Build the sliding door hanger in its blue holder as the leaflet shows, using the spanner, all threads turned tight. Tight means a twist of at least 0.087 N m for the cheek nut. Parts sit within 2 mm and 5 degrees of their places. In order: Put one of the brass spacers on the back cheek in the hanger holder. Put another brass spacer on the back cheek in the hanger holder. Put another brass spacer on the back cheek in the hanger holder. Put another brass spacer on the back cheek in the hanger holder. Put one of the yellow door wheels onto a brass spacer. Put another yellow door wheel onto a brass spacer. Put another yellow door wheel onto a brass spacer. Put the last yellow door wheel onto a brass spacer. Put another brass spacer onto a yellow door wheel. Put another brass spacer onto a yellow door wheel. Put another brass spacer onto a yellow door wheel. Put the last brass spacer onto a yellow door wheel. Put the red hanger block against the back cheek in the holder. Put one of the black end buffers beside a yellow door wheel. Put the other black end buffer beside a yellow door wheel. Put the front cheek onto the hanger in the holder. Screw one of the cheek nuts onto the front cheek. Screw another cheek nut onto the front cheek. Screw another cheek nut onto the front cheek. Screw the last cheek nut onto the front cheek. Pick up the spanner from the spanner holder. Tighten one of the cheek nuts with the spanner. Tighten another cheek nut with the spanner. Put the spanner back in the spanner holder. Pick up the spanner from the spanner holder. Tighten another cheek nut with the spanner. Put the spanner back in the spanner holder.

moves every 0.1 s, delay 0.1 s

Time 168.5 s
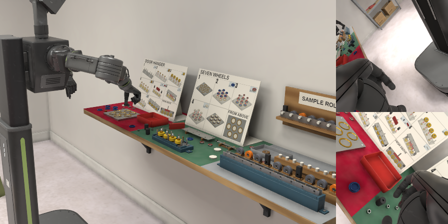C515 R460628736501600499563500578020t513517591i514563591m506536562r492534555l482533550e451567644 L359642846500600500453500588018t513482604i513439606m506463562r492466555l482467550e287569844

R465521566501492500500
R465522565501493500500
R465521566501494500500e523515592
R466521566501495500500e514518590
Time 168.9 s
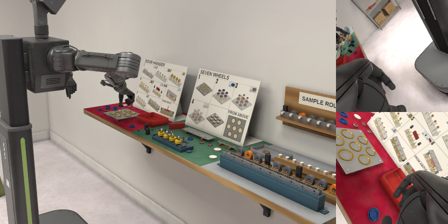C515 R451635756500600499555501583020t513517591i514563591m506536562r492534555l482533550e465568670 L358642846500600500453500588018t513482604i513439606m506463562r492466555l482467550e287569844

R466521566501496500500e506518588
R466521566501496500500e498520584
R465521566e491521581
R465521565501498500500e484523577
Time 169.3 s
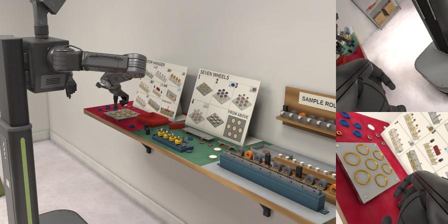C515 R441642777500600499551501586020t513517591i514563591m506536562r492534555l482533550e469573697 L358642846500600500453500588018t513482604i513439606m506463562r492466555l482467550e287569844

R466521565501498500500e478524573
R466521565e473523569
R467521565e469522565
R467520564e465521561
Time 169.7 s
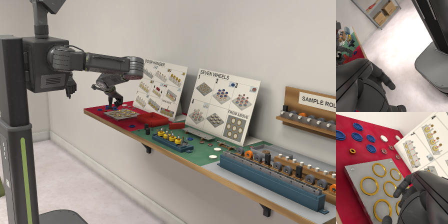C515 R431649797500600498549501587020t513517591i514563591m506536562r492534555l482533550e464579720 L358642846500600500453500588018t513482604i513439606m506463562r492466555l482467550e287569844

R469518560e463520554
R471517555e462518548
R473516551502500500500e462520540
R476515547e462525533
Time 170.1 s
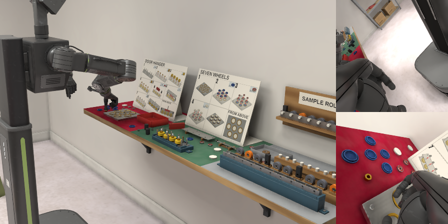C515 R422655816500600498548501587020t513517591i514563591m506536562r492534555l482533550e454585737 L358642846500600500453500588018t513482604i513439606m506463562r492466555l482467550e287569844

R482510534e471522521
hold
hold
hold
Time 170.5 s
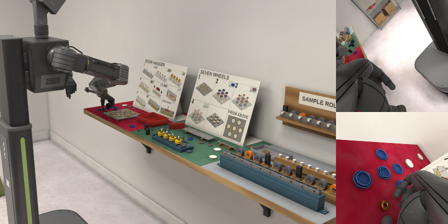C515 R416659828500600499548501588020t513517591i514563591m506536562r492534555l482533550e445591746 L358642846500600500453500588018t513482604i513439606m506463562r492466555l482467550e287569844

hold
hold
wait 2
R501500499
hold
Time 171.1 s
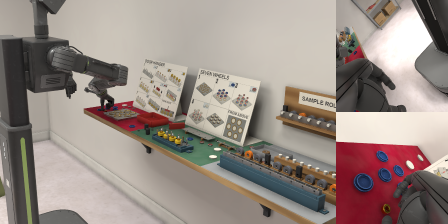C515 R416659828500600500548500587020t513517591i514563591m506536562r492534555l482533550e444592746 L358642846500600500453500588018t513482604i513439606m506463562r492466555l482467550e287569844

R502500499
hold
hold
hold
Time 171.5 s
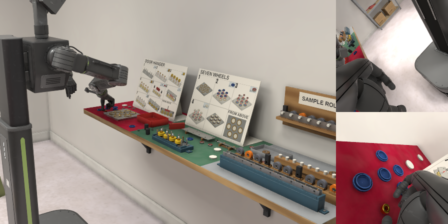C515 R417659828500600500549500587020t513517591i514563591m506536562r492534555l482533550e444592746 L358642846500600500453500588018t513482604i513439606m506463562r492466555l482467550e287569844

R499504498t501503499i500497500
R498508498t501505499i500495500e496511498
R498509498t501505500e495515497
R499508499i501495500e495515497
Ri500495500e496510498
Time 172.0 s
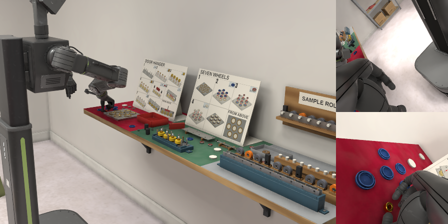C515 R416661828500600500549500587013t514521590i514558591m506536562r492534555l482533550e444594745 L358642846500600500453500588018t513482604i513439606m506463562r492466555l482467550e287569844

Ri500495500
Rt500502500i500496501
Rt501503500i501496501
Rt501504500i501495501
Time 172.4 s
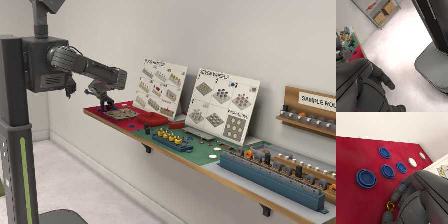C515 R416662828500600500549500587009t514523591i515553591m506536562r492534555l482533550e443597745 L358642846500600500453500588018t513482604i513439606m506463562r492466555l482467550e287569844

Rt500504500i500495500
Ri500495500
R499501498t500500499i500499499
Rt500502498i500498498m500500498r500500498l500500498
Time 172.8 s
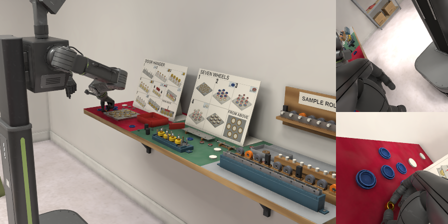C515 R416662829500600500549500587004t514526591i515549592m506536562r492534555l482533550e443597745 L358642846500600500453500588018t513482604i513439606m506463562r492466555l482467550e287569844

Rm500500497
R499499498t501503499i501497499r500500497
R500495498m500500497l501500498
R501491497e502502497
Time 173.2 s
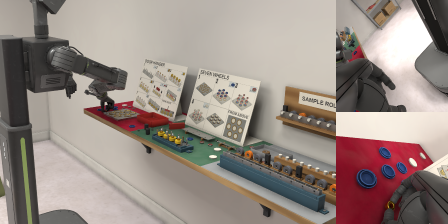C515 R416662828500600500549500587004t515526590i516549591m506536559r492534553l482533548e443597745 L358642846500600500453500588018t513482604i513439606m506463562r492466555l482467550e287569844

R505485492500501500500m500500498r500500498
R509482485500502500500t500502500i500498500r500501498l500501499
R516481475500504500500
R523482465500506500500t500502499
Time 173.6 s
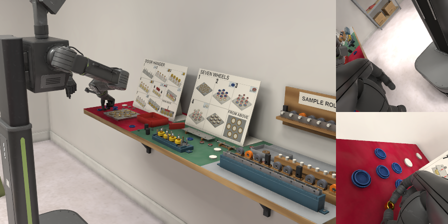C515 R418658826500600500550500587004t515526590i516549592m506536557r492534551l482533546e445597743 L358642846500600500453500588018t513482604i513439606m506463562r492466555l482467550e287569844

R530482456500507500500t500503499i500496499e531491465
R535481449500509500500e534486459
R539480443500510500500e537473456
R541480438499510500500t500504499i501496498e537462454
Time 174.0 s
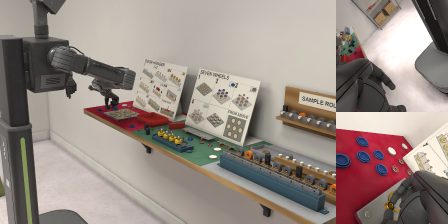C515 R426653813500600501556500583004t515526590i515548592m506536557r492534550l482534546e454594733 L358642846500600500453500588018t513482604i513439606m506463562r492466555l482467550e287569844

R543479436499511500500m500501499e535454452
R543479435499511500500e530458447
R544478434499511500500r500501499l500500499e524466440
R543478434499511500500e519473433
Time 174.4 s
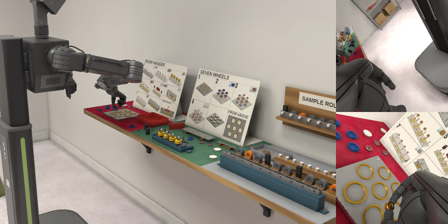C515 R439647794500600501565499576004t514526591i516548592m506537556r492534550l482534546e464583718 L358642846500600500453500588018t513482604i513439606m506463562r492466555l482467550e287569844

R543478434499511500500e513478429
R543479434499512500500e508479425
R544480434499512500500e501481424
R544483434499512500500e495482423
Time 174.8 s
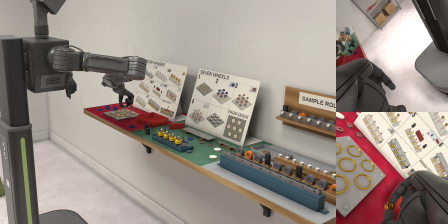C515 R452640775500600501573499568004t514526591i516548592m506537556r492535550l482534545e469575696 L358642846500600500453500588018t513482604i513439606m506463562r492466555l482467550e287569844

R544488434499511500500e488487423
R545494433499511500500e481492425
R545500433500511501500e475496426
R545503432500511500500
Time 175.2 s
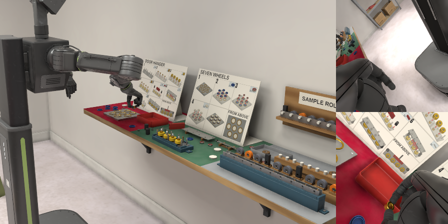C515 R465636755500600500581500559004t514526591i516548592m506537556r492535550l482534545e466571673 L358642846500600500453500588018t513482604i513439606m506463562r492466555l482467550e287569844

R545506432500511500500
R544506433499511500500
R544506433499511500500
R544506433500511500500
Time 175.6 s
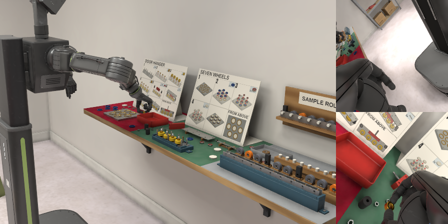C515 R478638734499600500587500550004t514526591i516548592m506537556r492535550l482534545e456570652 L358642846500600500453500588018t513482604i513439606m506463562r492466555l482467550e287569844

R545505433500511499500
R545505433500511499500
R544505434500511499500
R542505437499511500500
